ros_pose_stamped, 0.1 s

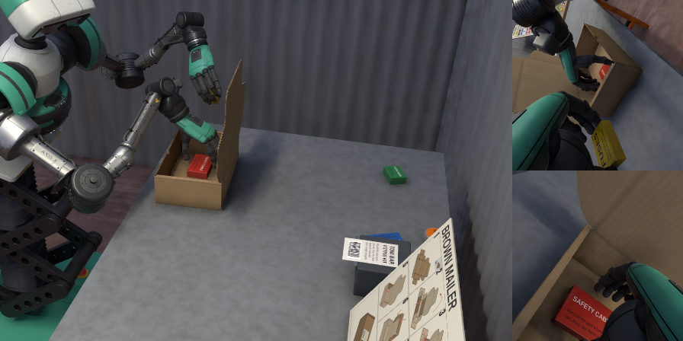R 512 59 818, -1 0 -100, 100 3 -1, 67, tips 15 6 125, 21 88 126, 4 88 125, -13 88 121, -27 91 108. L 489 258 910, 50 4 -87, -5 100 1, 50, tips 15 -9 124, 21 -74 126, 4 -74 125, -13 -67 122, -28 -90 109. Base. Camera 899 -1416 1727, -14 84 -53, 98 18 4
right_pose: {position: {x: 0.5124, y: 0.0585, z: 0.8181}, orientation: {x: -0.695, y: -0.719, z: 0.001, w: 0.003}}
right_gripper: {position: 0.0674}
right_thumb: {thumb_x: 0.0150, thumb_y: 0.0056, thumb_z: 0.1246}
right_index: {index_x: 0.0210, index_y: 0.0882, index_z: 0.1258}
right_middle: {middle_x: 0.0039, middle_y: 0.0879, middle_z: 0.1252}
right_ring: {ring_x: -0.0129, ring_y: 0.0884, ring_z: 0.1215}
right_little: {little_x: -0.0271, little_y: 0.0906, little_z: 0.1084}
left_pose: {position: {x: 0.4887, y: 0.2580, z: 0.9098}, orientation: {x: -0.022, y: 0.966, z: 0.013, w: 0.257}}
left_gripper: {position: 0.0497}
left_thumb: {thumb_x: 0.0151, thumb_y: -0.0095, thumb_z: 0.1244}
left_index: {index_x: 0.0207, index_y: -0.0741, index_z: 0.1259}
left_middle: {middle_x: 0.0043, middle_y: -0.0743, middle_z: 0.1251}
left_ring: {ring_x: -0.0125, ring_y: -0.0675, ring_z: 0.1220}
left_little: {little_x: -0.0279, little_y: -0.0904, little_z: 0.1089}
base: {forward: 0.0000, left: 0.0000, turn_left: 0.000}

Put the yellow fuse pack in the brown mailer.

right_pose: {position: {x: 0.5128, y: 0.0522, z: 0.8665}, orientation: {x: -0.694, y: -0.718, z: -0.037, w: -0.034}}
right_gripper: {position: 0.0675}
right_thumb: {thumb_x: 0.0151, thumb_y: 0.0048, thumb_z: 0.1246}
right_index: {index_x: 0.0210, index_y: 0.0884, index_z: 0.1258}
right_middle: {middle_x: 0.0039, middle_y: 0.0877, middle_z: 0.1252}
right_ring: {ring_x: -0.0129, ring_y: 0.0886, ring_z: 0.1215}
right_little: {little_x: -0.0270, little_y: 0.0906, little_z: 0.1084}
left_pose: {position: {x: 0.4937, y: 0.2186, z: 0.9114}, orientation: {x: -0.020, y: 0.966, z: 0.013, w: 0.257}}
left_gripper: {position: 0.0351}
left_thumb: {thumb_x: 0.0164, thumb_y: -0.0283, thumb_z: 0.1226}
left_index: {index_x: 0.0203, index_y: -0.0617, index_z: 0.1236}
left_middle: {middle_x: 0.0042, middle_y: -0.0673, middle_z: 0.1234}
left_ring: {ring_x: -0.0126, ring_y: -0.0674, ring_z: 0.1221}
left_little: {little_x: -0.0277, little_y: -0.0903, little_z: 0.1090}
base: {forward: -0.0002, left: 0.0000, turn_left: 0.000}
